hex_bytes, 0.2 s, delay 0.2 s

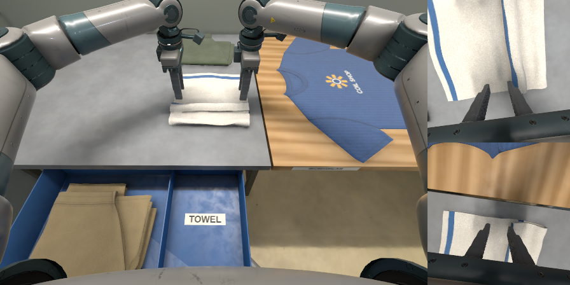R 104 466 550, -1 100 -1, -2 -1 -100, 43. L -122 466 555, 0 100 -1, -2 -1 -100, 43. Base. Head 0 54. Camera 1290, 0 82 58, 100 0 0

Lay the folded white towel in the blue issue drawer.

80480285F800800800AA87FA7FE864800800800A99800800800800800
